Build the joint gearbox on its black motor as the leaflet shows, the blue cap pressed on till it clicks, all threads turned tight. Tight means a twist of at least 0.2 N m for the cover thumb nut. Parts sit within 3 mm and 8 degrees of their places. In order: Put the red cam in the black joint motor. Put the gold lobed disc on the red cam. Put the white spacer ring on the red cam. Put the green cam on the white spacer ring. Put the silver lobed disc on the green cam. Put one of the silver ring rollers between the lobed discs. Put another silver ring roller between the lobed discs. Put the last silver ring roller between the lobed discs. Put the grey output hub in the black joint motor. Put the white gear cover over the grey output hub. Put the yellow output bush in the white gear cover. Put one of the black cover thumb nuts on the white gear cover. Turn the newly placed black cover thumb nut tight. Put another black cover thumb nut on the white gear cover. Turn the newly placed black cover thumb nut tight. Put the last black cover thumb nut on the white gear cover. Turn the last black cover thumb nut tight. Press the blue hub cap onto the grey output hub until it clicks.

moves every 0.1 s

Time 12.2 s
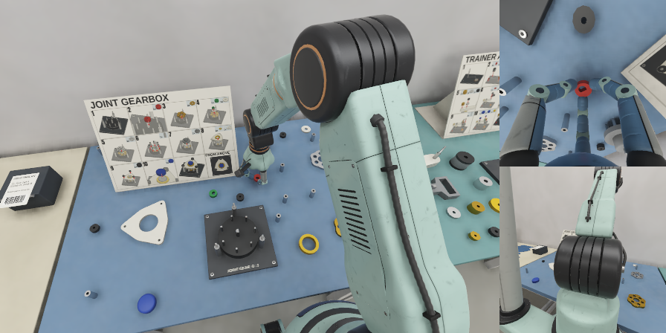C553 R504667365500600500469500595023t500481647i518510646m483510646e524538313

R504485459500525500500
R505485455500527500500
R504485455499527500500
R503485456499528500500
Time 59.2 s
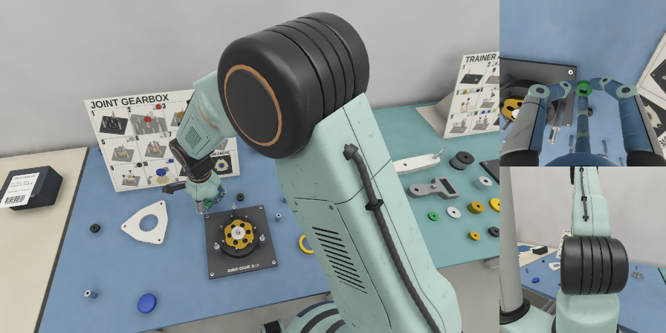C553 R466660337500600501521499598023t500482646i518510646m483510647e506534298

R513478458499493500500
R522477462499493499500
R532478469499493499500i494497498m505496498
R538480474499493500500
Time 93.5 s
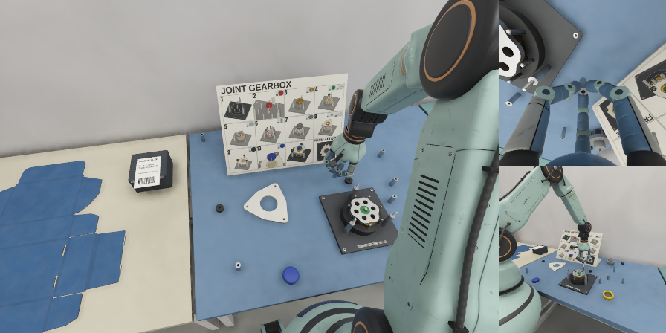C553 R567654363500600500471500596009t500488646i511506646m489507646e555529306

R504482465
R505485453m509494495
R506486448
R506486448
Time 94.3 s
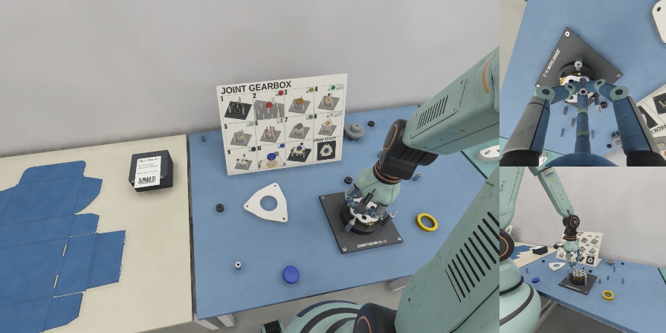C553 R571646326500600500471500596009t500488646i511506646m489506646e553512279

R501511493
R501506499
hold
Rt500508495i491493494m510496495
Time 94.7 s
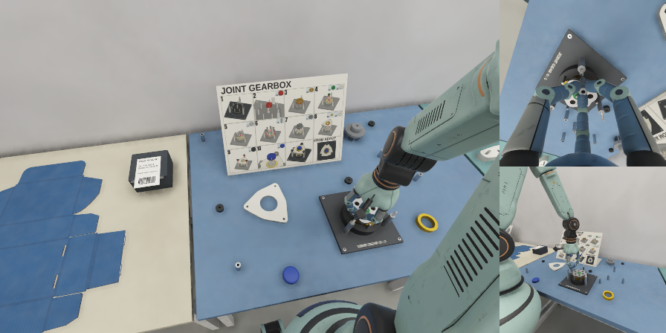C553 R572648324500600500471500596009t500488646i511506646m489506646e554513280

hold
hold
hold
R500501499
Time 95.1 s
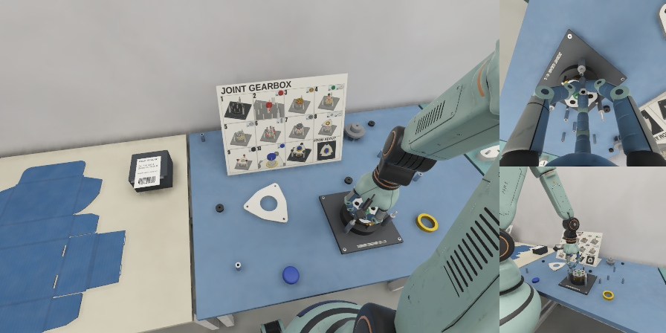C553 R572648324500600500471500596009t500488646i511506646m489507646e554513280

R501502498501500501500
R501503499
R500504499
R500505500
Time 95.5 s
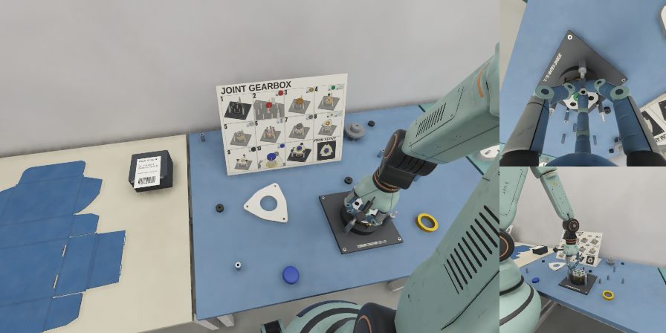C553 R572650324499600500471499596009t500488645i511506646m489507646e554513281

R500505500
R500500500
hold
hold
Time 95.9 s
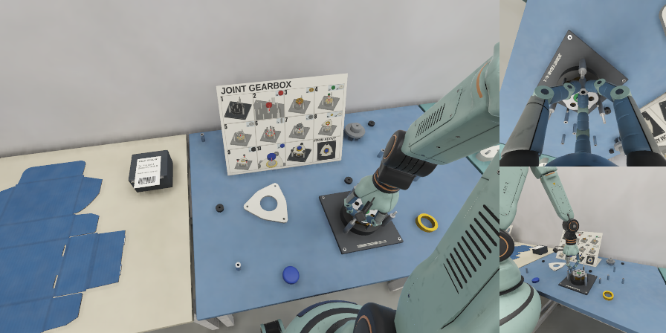C553 R572650324499600500471499596009t500488645i511506646m489507646e555513282

Ri490495495m509495496
hold
hold
R500498500
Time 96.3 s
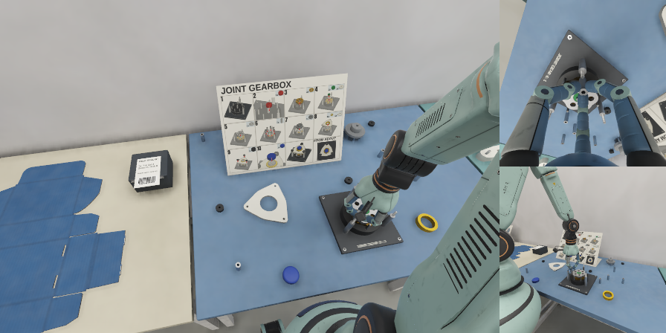C553 R572650324499600500471499596009t500489645i511506646m489507646e555513281

R500497500
R500497500
hold
Rt500508497i490494495m510494495
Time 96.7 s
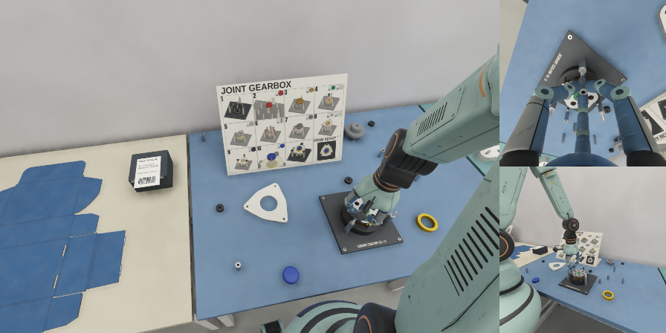C553 R572649324499600500471499596009t500489645i511507646m489507646e554513281

hold
hold
hold
hold
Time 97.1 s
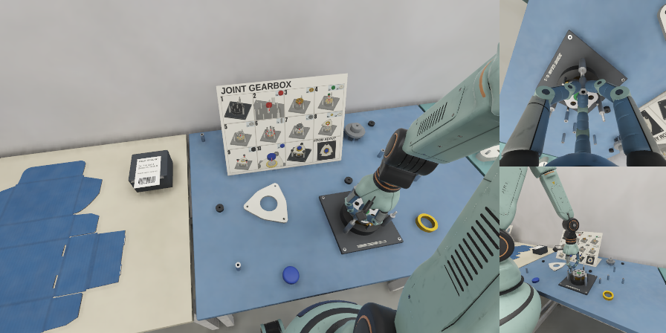C553 R572649324499600500471499596009t500489646i511507646m489507647e554513281

R500500500502500500500
R501500500503500499500
R501500500504500498500
R500500499504500499500
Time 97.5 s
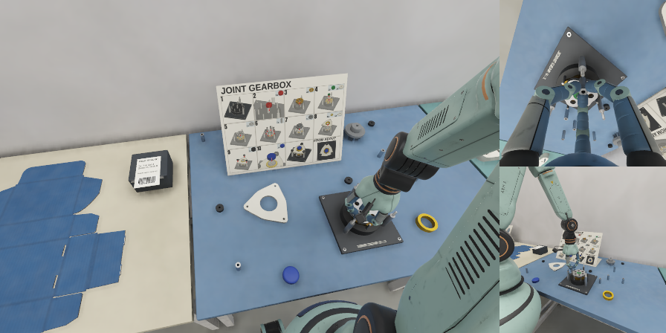C553 R572649324501600505471495595009t500489646i511507646m489507647e554513279

R500502500
R500504500
R500505500
R500504500
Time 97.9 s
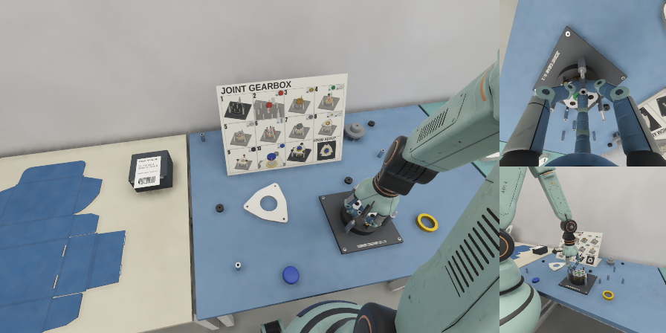C553 R572650324501600506471494595009t500489646i511507646m489507647e554513280

R500504500
R499505500t500507496i491493494m511495493
R500506500
R501506500
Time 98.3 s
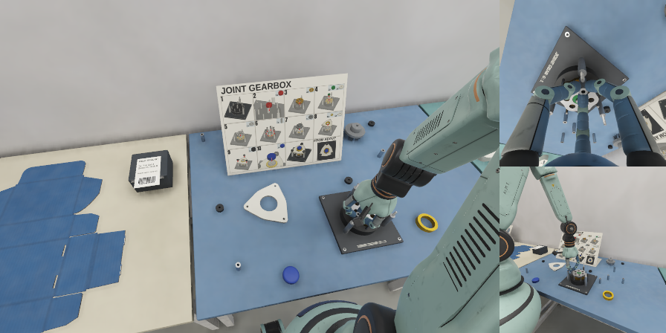C553 R572653324501600506471494595009t500488646i512506646m490507646e555514282

R501505500i490494495m510495495
R500505500
R500505500
R500505500500500499500
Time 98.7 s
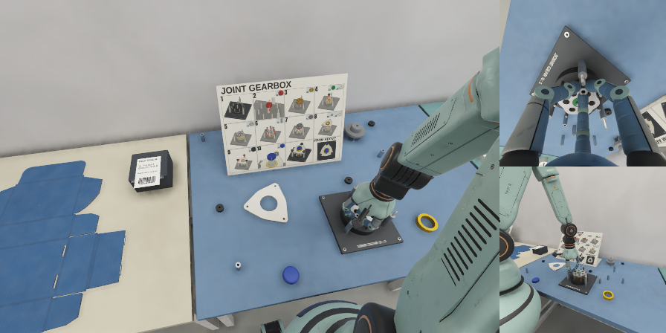C553 R572655324501600506471494595009t500488646i512506646m489507646e556515284

R500504500
R500503500
hold
Rt500506497i492496496m507496496
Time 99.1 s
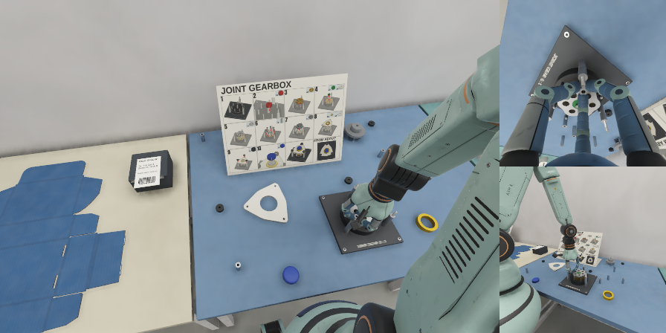C553 R572656324502600506471494595009t500488646i512506646m489507646e556515286

Rt500502499i497498499m502498499
Rt500499500i501500500m499501500
Rt500497500i503501500m497502500
Rt500497500i503502500
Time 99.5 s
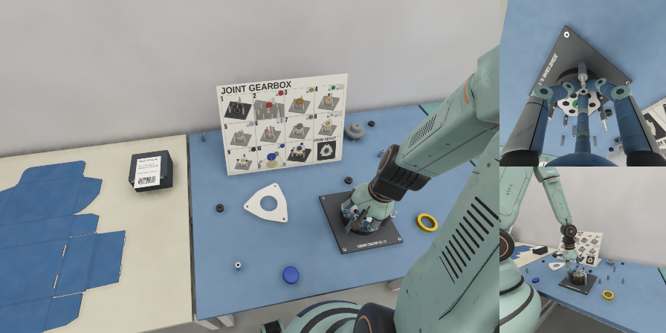C553 R572656324502600506471494595014t500486646i514507647m487508646e556515286

hold
Ri501501500
Rt500498500m499500500
hold
Ri501501500m499500500
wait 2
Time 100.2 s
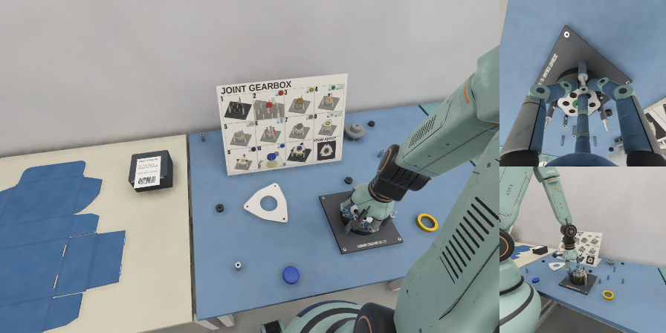C553 R572656324502600506471494595019t500483646i516509647m485509646e556515286

R500487500t500499500
R499473501t500495501i503502500m496502501
R491465504
R480465507500500501500m496502500
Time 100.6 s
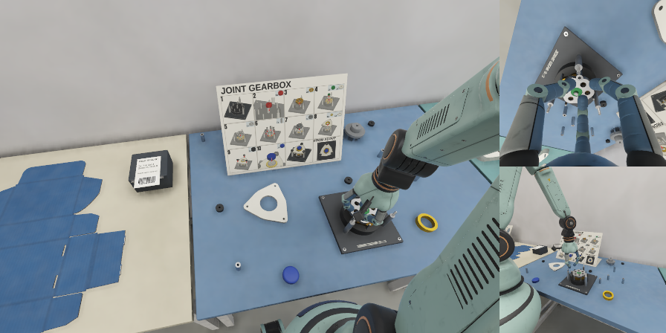C553 R569644325502600507471494595026t500479647i518510647m482510647e552511276

R466478512501500502500m498501500
R456494516502500502500
R450503518502500502500
R449505518502499502500
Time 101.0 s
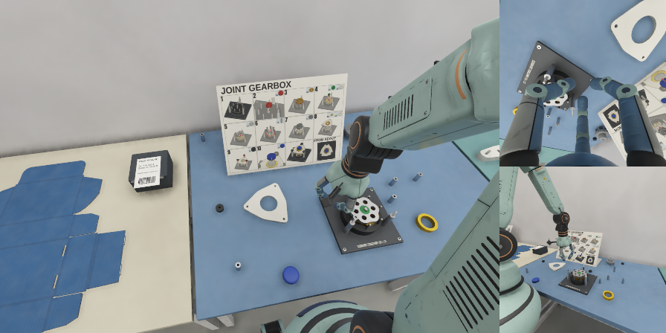C553 R550641332500600509471491595027t500478647i519511647m481511647e547510273

R449505517502499502500
R449506517502500502500
R449506518502500503500
R449506518502500503500
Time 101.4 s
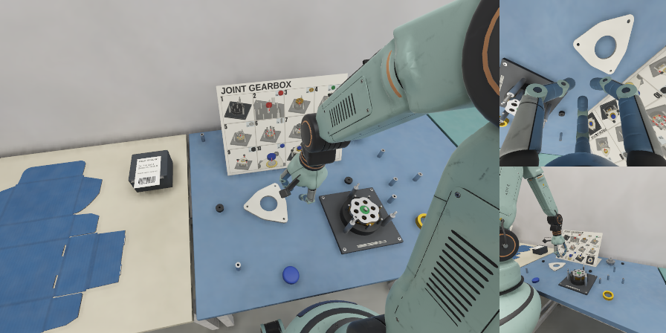C553 R528643340498599512471488595028t500478647i519511647m481511647e541512279

R450506517502500503500
R449506517503499502500
R448506518503499502500
R449506518502500503500
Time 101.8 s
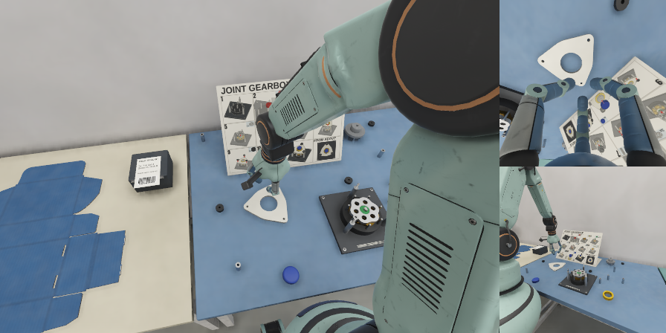C553 R506645348496599515471484594028t500478647i519511647m481511647e533516286

R449507518502500503500
R450506517502500502500
R450506517502500502500
R450506517502499503500
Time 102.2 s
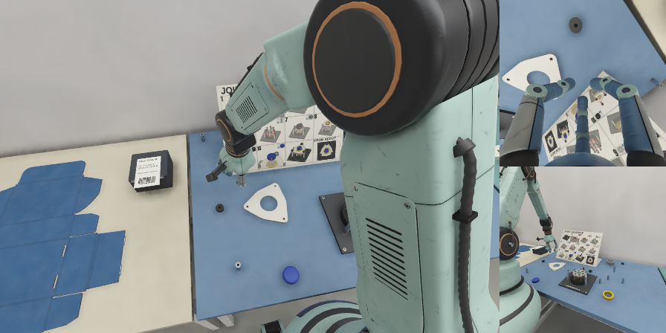C553 R485648355494598517471481594028t500478647i519511647m481511647e523523293

R449506518502499502500
R450506520503500502500
R454505525
R460504533502499502500
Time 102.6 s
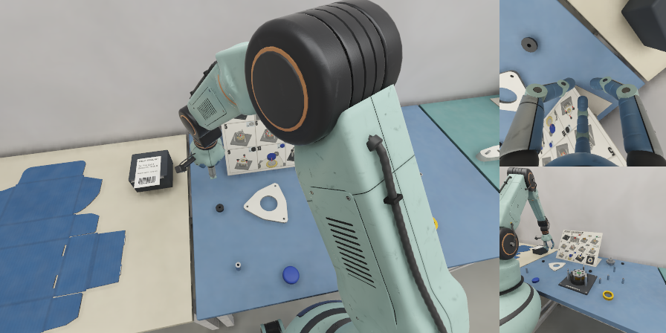C553 R464649366492598520471479593028t500478647i519511647m481511647e512532300

R471503543
R481502550
R488502552501500501500
R491501552
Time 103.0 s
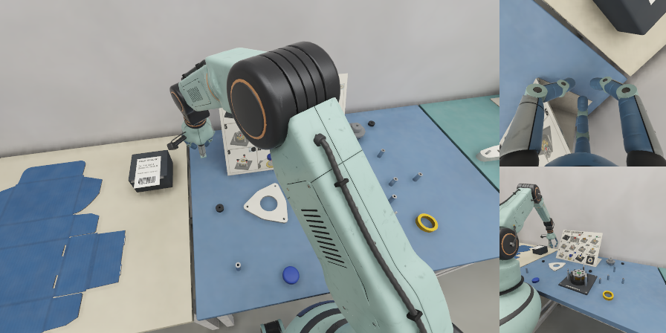C553 R456650387491597520471478593028t500478647i519511647m481511647e506546310

R491500553
R492501552
R492506549
R493511542
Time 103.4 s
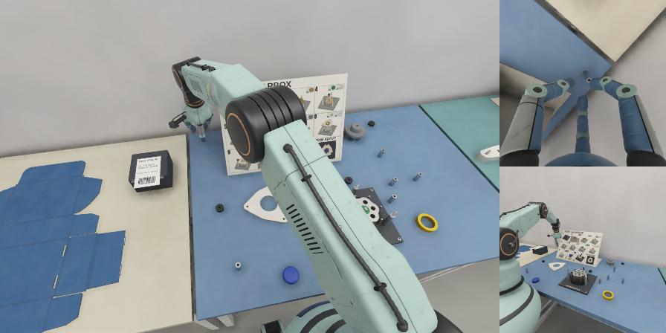C553 R453652408491598520471478593028t500478647i519511647m481511647e502568322

R495516526
R498520513
R499514505
hold
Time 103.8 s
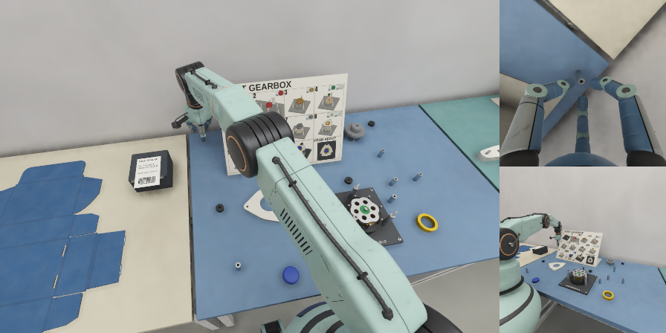C553 R452658413491597521471477593028t500478647i519511647m481511647e501584326

hold
R500506502
R500511504501500501500
R500513503
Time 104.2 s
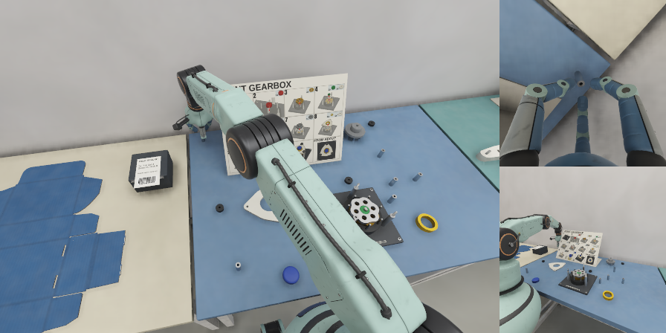C553 R452661414490597522471476593028t500478647i519511647m481511647e501586326

R500512502
R500512501
R500511500
hold
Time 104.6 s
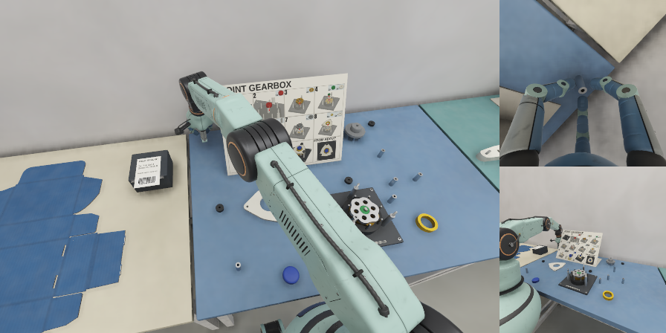C553 R452666415490597522471476593028t500478647i519511647m481511647e501589327

hold
R500500500
Rt500506500i496497500m505498500
hold
Rt500506500i495497500m505497500
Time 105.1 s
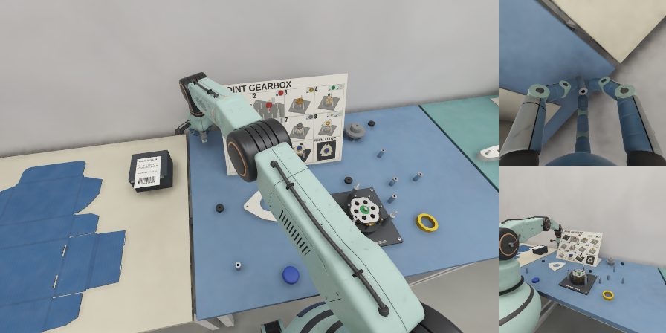C553 R452666415490597522471476593021t500482647i516509647m484510647e501589327

Rt500506500i495498500m505497500
Rt500506500i495498500m505497500
Rt500506500i495497500m505497500
Rt500502499i499499499m501499499
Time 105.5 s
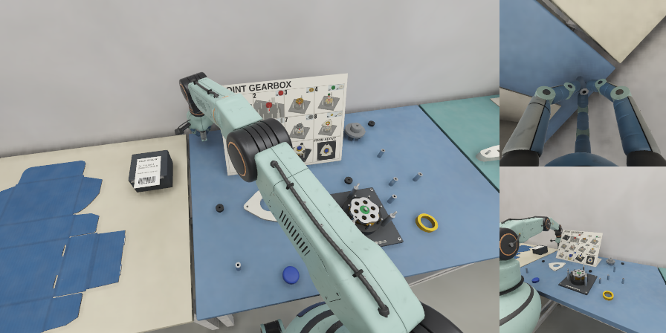C553 R452666415490597522471476593011t500488648i512507648m488507648e501589327

Rt500504497i494496496m505497496
Rt500507496i490494494m510494494
Rt500510495i488493493m512493493
hold
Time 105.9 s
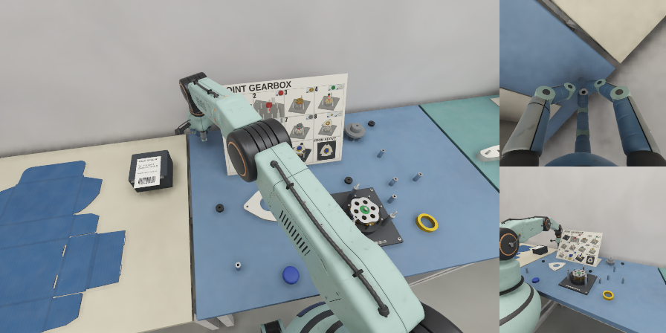C553 R452666415490597522471476593009t500488647i511506646m489506646e501589327

Ri489494494
hold
hold
R500487500
R500473500
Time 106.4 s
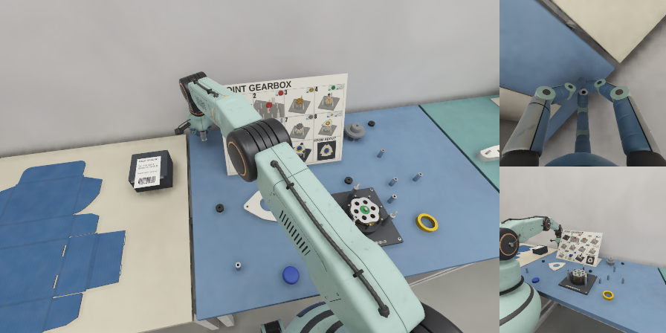C553 R452664415490597522471476593009t500489647i511507646m489506646e501588327

R500458500
R500451499
R501446494
R502449486
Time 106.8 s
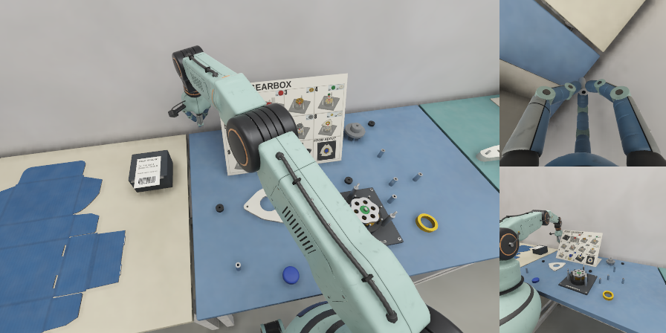C553 R452644414490597522471476593009t500489647i511507646m489506646e502577325

R505462473
R507477462
R510487454
R514495449
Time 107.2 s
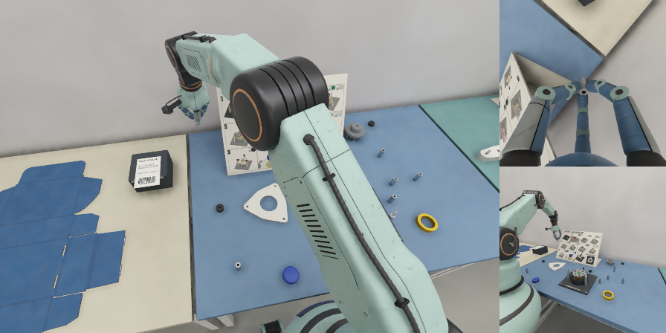C553 R455632399489597523471475593009t500489647i511507646m489506646e506550314

R524501451499499499500
R534504458498498499500
R543505466498497499500
R548505472497497498500
